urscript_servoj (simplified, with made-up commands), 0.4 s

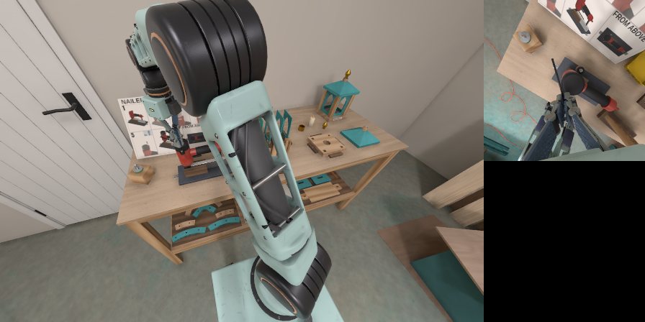R joints -31 25 -12 81 5 75 151, 516 201 230, 0 0 -100, 74 -67 0, 3. Torso joints 279. Base. Camera -3 111 616, 66 -20 -72, -30 -96 0
servoj([-0.5424, 0.4303, -0.2143, 1.4109, 0.0955, 1.3102, 2.6323])
rq_move(250)
set_torso([0.279])
set_base([0.000, 0.000, 0.0000])

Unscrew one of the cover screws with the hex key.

servoj([-0.5779, 0.4381, -0.2672, 1.4199, 0.1199, 1.2986, 2.9091])
rq_move(255)
